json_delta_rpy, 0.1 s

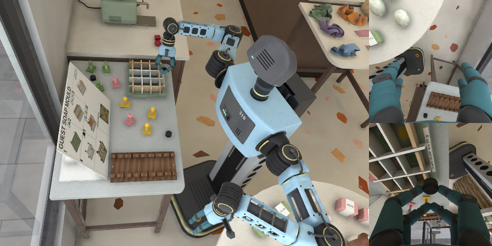R 204 -464 991, 19 33 -92, -87 49 0, 23, tips 19 -20 130, 19 20 131, -19 6 127, -19 -6 126. L 345 296 1050, 0 0 -100, 100 -5 0, 112, tips 19 66 131, 19 -66 131, -19 -66 131, -19 66 131. Base. Camera 691 454 2031, -35 -46 -81, -90 41 16

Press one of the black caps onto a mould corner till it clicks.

{"right": {"position": {"x": -5.0, "y": -23.3, "z": -0.9}, "rotation": {"roll": 0.0, "pitch": 0.1, "yaw": -5.5}, "grip": 0.08}}
